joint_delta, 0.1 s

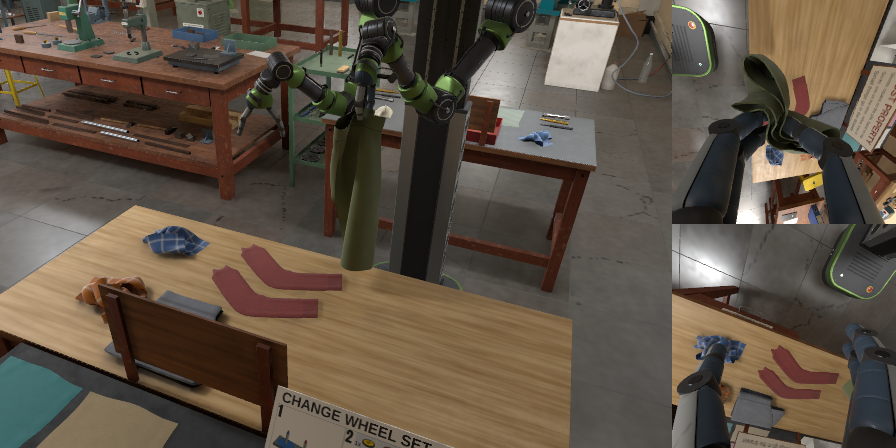R joints 35 8 121 -17 -92 -159, 425 -508 1142, 0 0 -100, -46 89 0, 126, tips 0 -75 146, 12 74 146, -12 74 147. L joints -36 39 102 -29 -93 -158, 615 -87 1328, 24 0 -97, 97 0 24, 0, tips 0 3 144, 12 -12 147, -12 -10 148. Torso joints 807. Base. Camera 1917 336 1832, -80 -30 -53, -37 93 3

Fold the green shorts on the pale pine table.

R501500499500501500500t500500500i500500500m500500500 L499501500499500500500t500475483i500525487m500527486 B500500500
